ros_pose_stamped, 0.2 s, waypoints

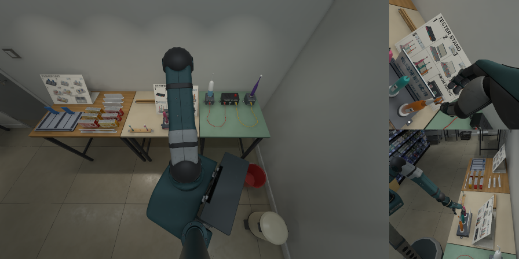R 367 -499 318, -10 -8 -99, 65 -76 0, 31, tips 16 24 125, 23 70 126, 6 69 125. Base. Head -64 57. Camera -29 110 1055, 24 -48 -84, -90 -44 0
pose: {position: {x: 0.3673, y: -0.4994, z: 0.3182}, orientation: {x: 0.937, y: 0.343, z: -0.058, w: 0.021}}
gripper: {position: 0.0305}
thumb: {thumb_x: 0.0157, thumb_y: 0.0239, thumb_z: 0.1247}
index: {index_x: 0.0234, index_y: 0.0696, index_z: 0.1256}
middle: {middle_x: 0.0063, middle_y: 0.0694, middle_z: 0.1251}
base: {forward: 0.0000, left: 0.0000, turn_left: 0.000}
head: {pan: -1.114, tilt: 1.002}

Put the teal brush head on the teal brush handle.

pose: {position: {x: 0.3668, y: -0.5000, z: 0.3238}, orientation: {x: 0.941, y: 0.333, z: -0.053, w: 0.020}}
gripper: {position: 0.0307}
thumb: {thumb_x: 0.0156, thumb_y: 0.0240, thumb_z: 0.1247}
index: {index_x: 0.0233, index_y: 0.0700, index_z: 0.1252}
middle: {middle_x: 0.0063, middle_y: 0.0693, middle_z: 0.1251}
base: {forward: 0.0002, left: 0.0000, turn_left: 0.000}
